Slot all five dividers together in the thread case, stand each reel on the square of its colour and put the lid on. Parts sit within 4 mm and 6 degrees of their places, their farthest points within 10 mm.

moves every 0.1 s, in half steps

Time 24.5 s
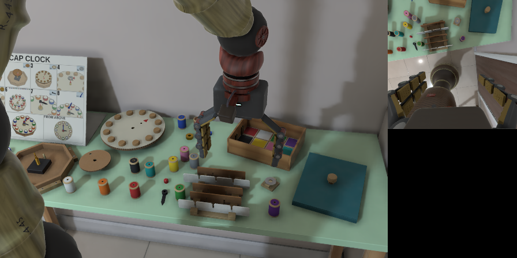C538 R517635402500600500595500469132e465500338

R500498497
B503499500
B511497500
B521494500
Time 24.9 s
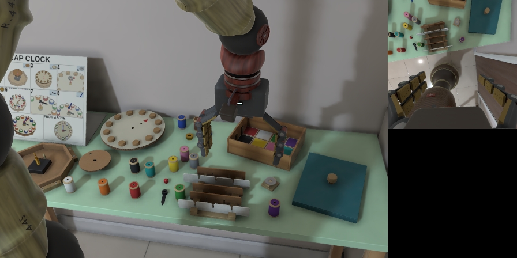C538 R519634403500600501595500469132e466500340

B529492500
B532491499
B529492499
R497494495 B522494500
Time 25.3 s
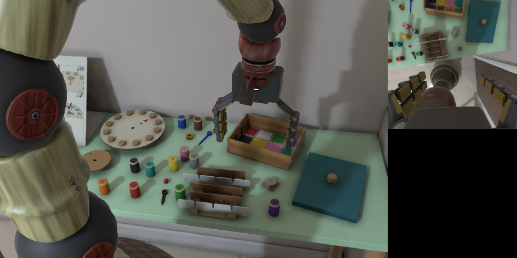C538 R527635416500600500595500469132e474501351

B512496500
hold
hold
R498498499
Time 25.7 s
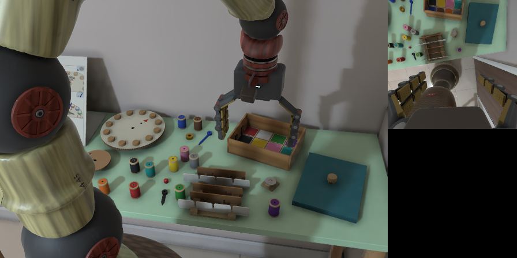C538 R527634416500600500595500469132e475500352

hold
hold
hold
hold
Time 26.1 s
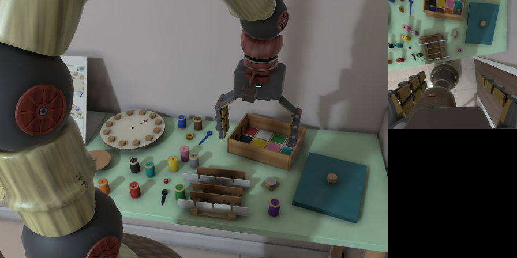C538 R528635417500600500595500469132e475500353

hold
hold
R494506501500508500460
R489518504500516500460
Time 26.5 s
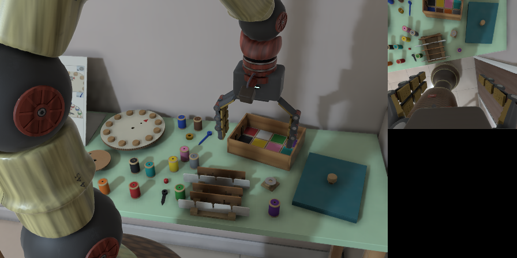C538 R527636417500600500594500465132e475501353

R484528507500524500460
R481534508500530500500
R480538509500534500500
R478540508500534500460
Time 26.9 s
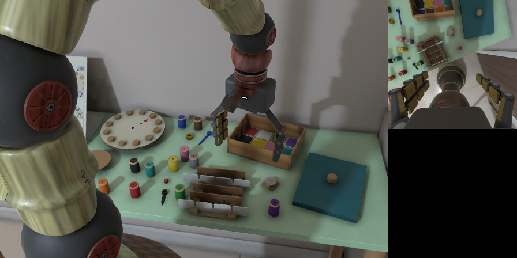C538 R523644419500600499583500445118e477503358

R478540508503536500460
R477540509503536500460
R475540508500536500460
R477540509500536500460
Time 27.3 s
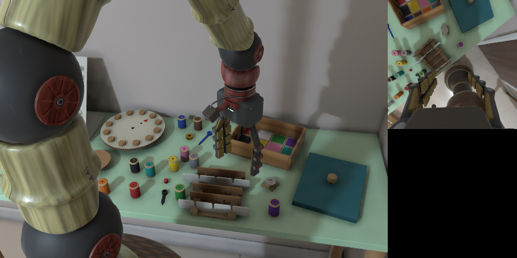C538 R518654421500600499565499424082e479506363

R478540511502536501460
R478540508502536501460
R478540508501534498460
R477540509501534498460
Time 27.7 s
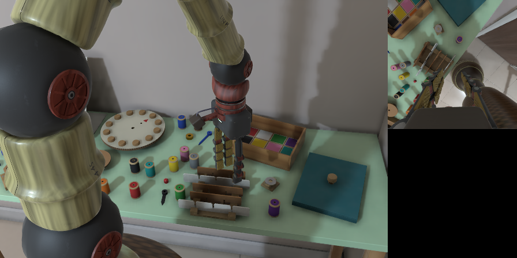C538 R514663424501600500543499410045e481509369

R477540509500536500468
R478540511502536501500
R478540511503536500500
R478540508500536500500
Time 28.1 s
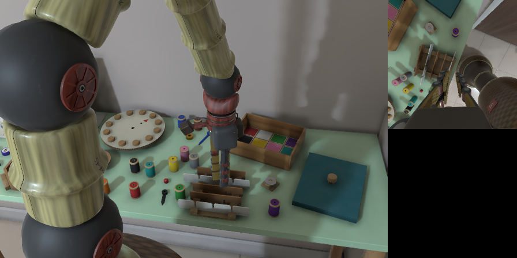C538 R509673426500600500516500401018e482514376

R477540509500536500500
R478540511502536501500
R481538508502534501500
R484532507501530498500
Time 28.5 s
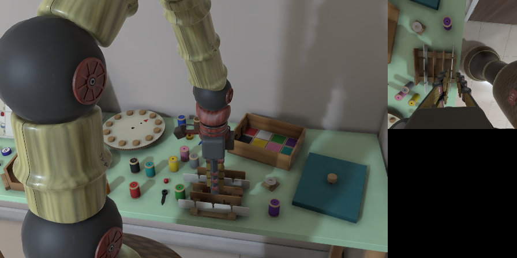C538 R504682429500600499490499400018e483520384

R486524504501522498500
R489516501502516501500
R496506499502508501500
hold
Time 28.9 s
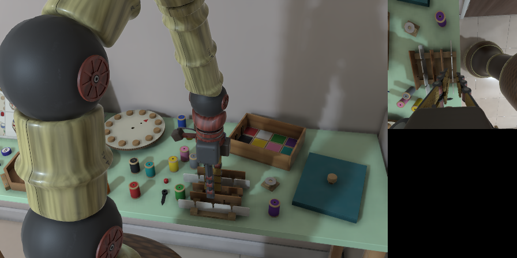C538 R502685430500600500480500402018e483522387

hold
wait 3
R500496497
R500494497
hold
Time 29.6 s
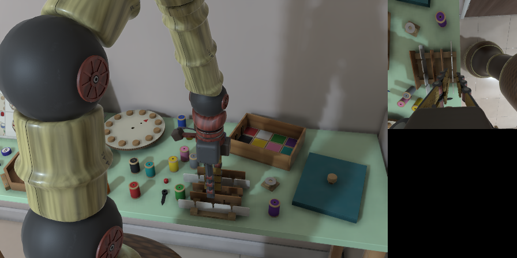C538 R503685430500600500481500402018e483522386

hold
hold
R503520497
R504544498
R503558497
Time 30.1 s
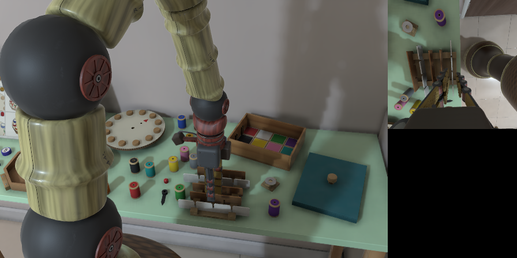C538 R503690430500600500481500402018e485525390

R501558498500500500482
R499542494
R500520497
R500504497
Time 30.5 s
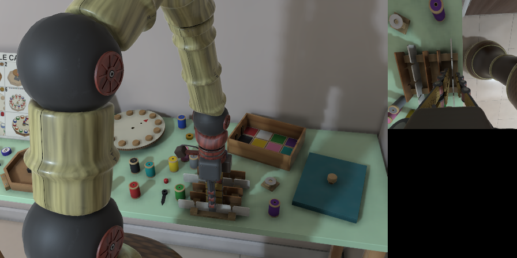C538 R503699430500600500481500402013e488532395

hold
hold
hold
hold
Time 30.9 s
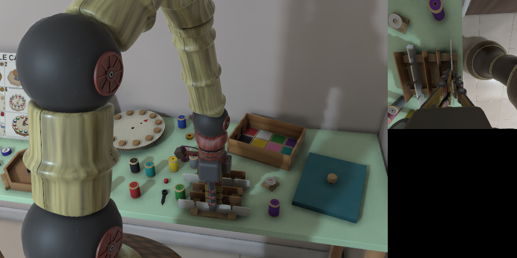C538 R503699430500600500481500402002e488532395

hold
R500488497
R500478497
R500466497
